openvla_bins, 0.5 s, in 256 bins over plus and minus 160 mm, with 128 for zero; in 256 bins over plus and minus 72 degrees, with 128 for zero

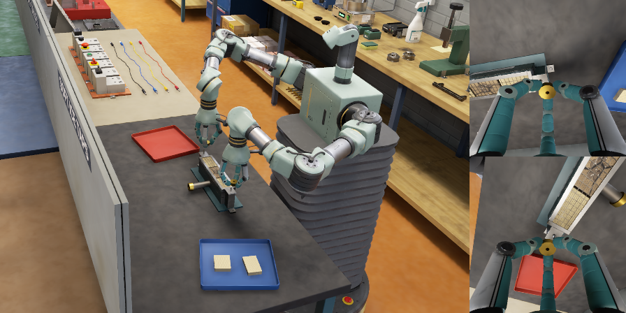R -108 -56 2017, -7 86 51, -92 14 -36, 21, tips 0 -18 146, 15 9 145, -16 10 146. L -2 86 1793, -7 86 51, 70 41 -59, 21, tips 0 18 146, 16 -9 146, -16 -9 146. Base. Camera 1109, 7 -86 -51

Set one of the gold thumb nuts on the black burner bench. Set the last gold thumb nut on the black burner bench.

158 111 176 125 158 146 10 128 128 128 128 128 128 128 128 128 158 182 100 129 119 123 10 128 128 128 128 128 128 128 128 128 128 128 128
